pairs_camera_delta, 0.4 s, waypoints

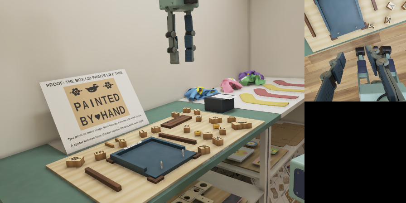R 83 -129 705, 8 97 22, 75 -20 62, 48. Base. Camera 379, -8 -97 -22

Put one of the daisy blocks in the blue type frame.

position x=+32 y=-28 z=+129 rotation rx=-0.2 ry=-7.4 rz=-1.8
